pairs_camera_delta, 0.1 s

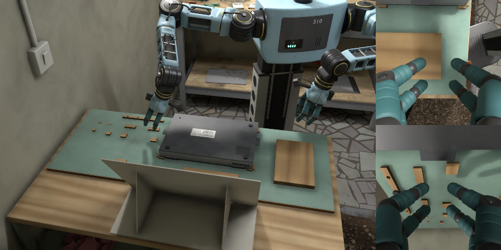R -136 -12 1418, -34 70 63, -22 59 -78, 24, tips 19 -20 131, 19 20 131, -19 20 131, -19 -20 131. L 405 -32 1301, -24 73 64, 22 -60 77, 33, tips 18 25 131, 19 -24 131, -19 -24 131, -19 24 131. Base. Camera 925, -3 -80 -60

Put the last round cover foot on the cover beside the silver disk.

R: position x=-25 y=-28 z=+59 rotation rx=+0.3 ry=+0.2 rz=+0.0 grip=+1 thumb thumb_x=+0 thumb_y=+0 thumb_z=+0 index index_x=+0 index_y=+0 index_z=+0 middle middle_x=+0 middle_y=+0 middle_z=+0 ring ring_x=+0 ring_y=+0 ring_z=+0 | L: position x=+0 y=+0 z=+0 grip=-1 thumb thumb_x=+0 thumb_y=+0 thumb_z=+1 index index_x=+0 index_y=+0 index_z=+0 middle middle_x=+0 middle_y=-1 middle_z=+0 ring ring_x=+0 ring_y=-1 ring_z=+0 | base forward=+0 left=+0 turn_left=+0.0
